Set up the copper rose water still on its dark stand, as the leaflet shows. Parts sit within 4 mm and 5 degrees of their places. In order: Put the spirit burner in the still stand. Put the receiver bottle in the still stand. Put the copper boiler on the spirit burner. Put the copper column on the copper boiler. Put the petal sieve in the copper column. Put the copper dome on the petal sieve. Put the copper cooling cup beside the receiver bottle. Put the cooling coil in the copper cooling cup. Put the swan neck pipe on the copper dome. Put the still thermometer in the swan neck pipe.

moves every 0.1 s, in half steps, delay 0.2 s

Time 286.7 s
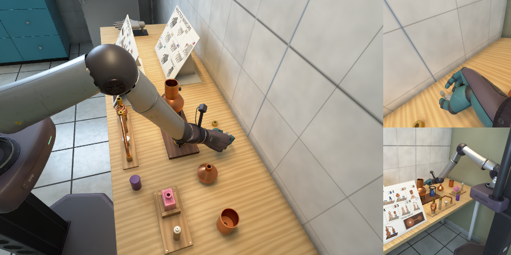C550 R548668386543559568584500446017t515524624i516566624m506544574r490540565l479539559e463564338

Rt499497501i499504501m500500501r500500501l500500501
hold
hold
Rt500506500i500496500
hold
Rt500506500i500495500
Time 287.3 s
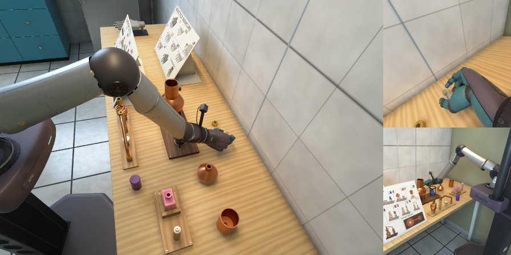C550 R549669388544559568584500446017t515524625i515569625m506544574r490540566l478539560e463567340

Rt500505500i500495500
Rt500505500i500495500
Rt500505500i501495500
Rt500505500i501495500
Rt500501500i500499500
